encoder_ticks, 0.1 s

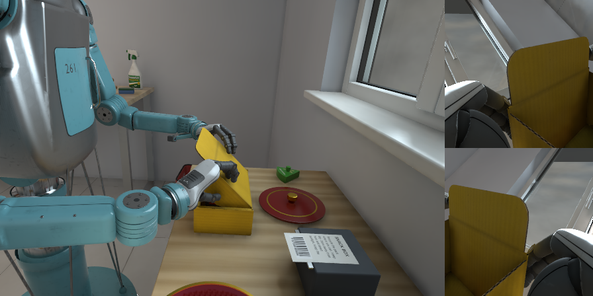R joints -5 20 -1 100 115 -32 -89, 473 -185 841, 60 54 -59, 55 27 79, 37, tips 15 21 125, 21 74 126, 4 73 125. L joints 17 9 -20 82 103 -39 -84, 508 0 841, 36 -72 -60, -42 45 -79, 37, tips 16 -21 124, 21 -74 125, 5 -72 126. Torso joints 301. Base. Camera 377 -707 1134, 16 92 -35, 99 -15 4
1990,2272,2035,3185,3357,1682,1034,37,15,21,125,21,74,126,4,73,125,2239,2147,1820,2986,3222,1604,1087,37,16,-21,124,21,-74,125,5,-72,126,301,0,0,2048

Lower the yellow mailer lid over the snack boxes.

1990,2288,2033,3186,3332,1662,989,37,16,21,125,21,73,126,4,73,125,2252,2176,1790,2989,3227,1601,1027,37,17,-20,124,21,-72,125,5,-72,126,301,0,0,2048
